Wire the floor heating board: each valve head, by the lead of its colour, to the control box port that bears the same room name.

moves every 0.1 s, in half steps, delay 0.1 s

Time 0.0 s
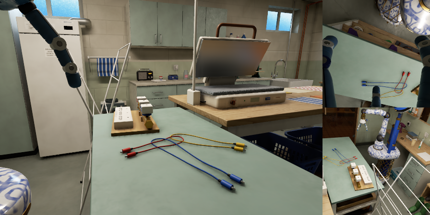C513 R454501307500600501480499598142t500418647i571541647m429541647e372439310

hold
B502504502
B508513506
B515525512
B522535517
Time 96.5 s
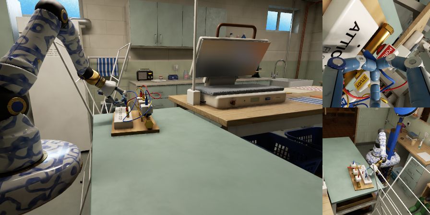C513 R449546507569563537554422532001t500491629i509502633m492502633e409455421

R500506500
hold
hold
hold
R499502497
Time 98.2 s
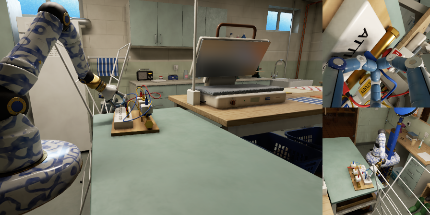C513 R449551507569563537554422531001t500493629i509504633m492503633e409456423

R502522501
R502526501497500501500
R501500503
hold
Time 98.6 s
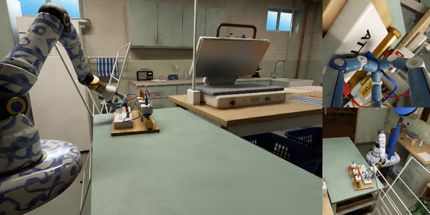C513 R450551507569563536555423532001t500492630i509503633m492503633e409457423

hold
Rt500504498
Rm514495490
hold
Ri487495491
R500496500m514494490
hold
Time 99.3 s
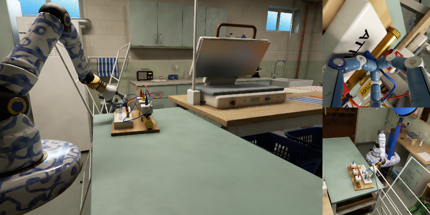C513 R450551507568563536554423532001t500492630i509503633m492502633e409457423

hold
Rt500505497
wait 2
R499496497
R499494497t500501499i492499494m508498494
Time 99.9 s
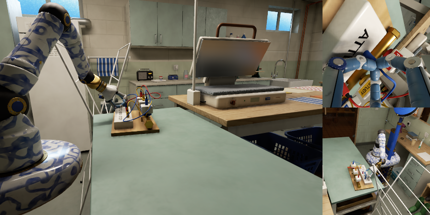C513 R450551507568563536554423532001t500492630i509502633m492502634e409456423

R496494499t500497501i500503497m500503497
R496494499t500495502i503505499m496505499
Rm496506499
Ri504504501m496505500
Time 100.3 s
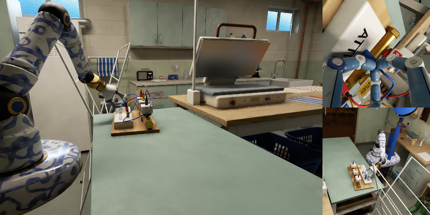C513 R449550507568563536554423532006t500488632i510505632m490505632e409456423

Ri502501500m498502500
hold
R501498498t500497500i502501500m498501500
R495494496t500491500i507504500m493503500
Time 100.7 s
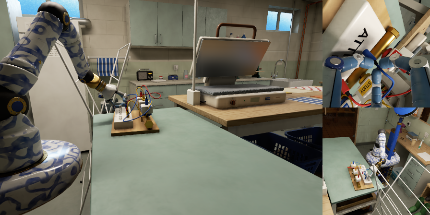C513 R449550507568563536554423532013t500486632i512507632m487508632e409456423

R485486493t500486500i512507500m489506500
R473474485t500483502i515509502m485508502
R462462479t500485506i516509509m484509509
R455452477t500484513i513508512m486508512
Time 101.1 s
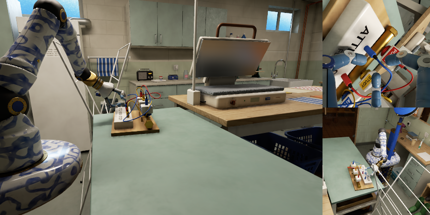C513 R444545504568563536554423532047t500468635i527516635m473515635e406452418

R455446477t500488512i510506511m490506511
R461442479t500493507i506504506m494504506
R464436480i503502503m497502503
R471430484
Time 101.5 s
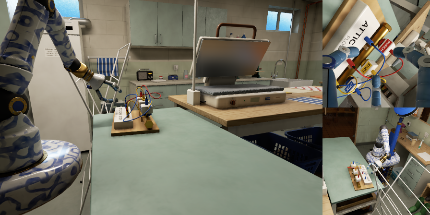C513 R435532499568563537554422532071t500457647i538522646m462522646e402446409

R477428486
R480428489t500499500
R482428490
R484430491
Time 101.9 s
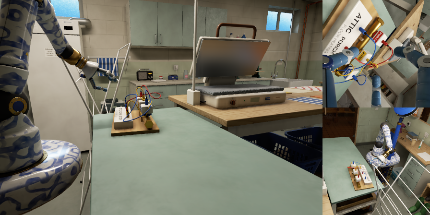C513 R430517497568563537554423533073t500456646i538522647m461522647e399442400

R487434489500502500500
R488444492
R489458494
R492472498
